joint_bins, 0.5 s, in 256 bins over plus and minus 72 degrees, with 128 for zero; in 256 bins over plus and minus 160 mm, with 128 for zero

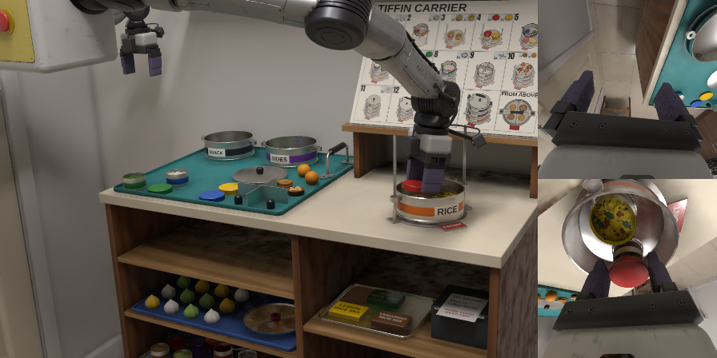R joints 67 66 -105 62 104 -62 31, 442 -605 72, -13 8 -99, -63 -78 2, 59. L joints 53 43 -50 92 64 -103 37, 559 299 238, 0 0 -100, 0 -100 0, 94. Torso joints 491. Base. Camera -860 -1215 532, 76 58 -29, 60 -80 -5

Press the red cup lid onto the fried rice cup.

124 125 129 124 130 131 126 132 128 128 128 128 128 128 128 255 128 128 128 128
